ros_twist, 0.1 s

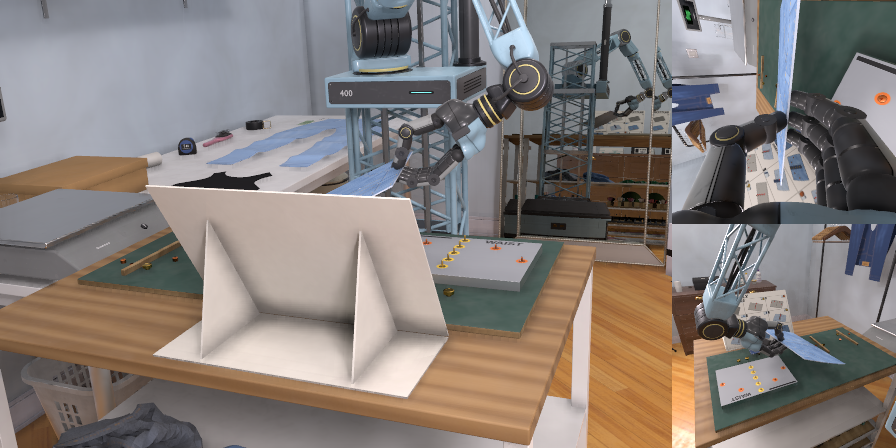R 616 259 195, 22 -83 -52, -13 50 -85, 0, tips 0 -7 171, 30 13 176, 0 12 176, -30 12 177. Base. Camera 1952 777 520, -86 -43 -29, -43 90 -7

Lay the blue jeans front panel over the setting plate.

twist: {linear: {x: -0.108, y: 0.132, z: -0.034}, angular: {x: -0.14, y: -0.08, z: 1.11}}
gripper: {position: 0.000}
thumb: {thumb_x: 0.000, thumb_y: 0.000, thumb_z: 0.000}
index: {index_x: 0.000, index_y: 0.000, index_z: 0.000}
middle: {middle_x: 0.000, middle_y: 0.000, middle_z: 0.000}
ring: {ring_x: 0.000, ring_y: 0.000, ring_z: 0.000}
cmd_vel: {linear: {x: 0.000, y: 0.000}, angular: {z: 0.00}}
